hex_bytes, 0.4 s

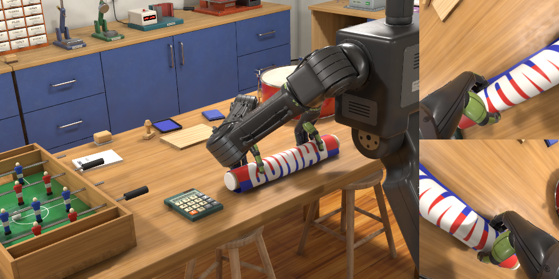R 293 816 1805, 31 86 -41, -53 51 68, 55, tips 15 7 124, 20 77 125, 4 77 125, -12 78 122, -28 75 109. L 86 815 1660, 30 86 -41, 53 -51 -68, 54, tips 15 -7 124, 21 -76 125, 4 -77 125, -13 -78 122, -28 -76 109. Base. Camera 851, -2 39 92, 100 6 0

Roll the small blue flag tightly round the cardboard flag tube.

7FD8028018367FB7F79388008008008008008008008008008008008008008008007FD8078097E17F180996A800800800800800800800800800800800800800800800800800800
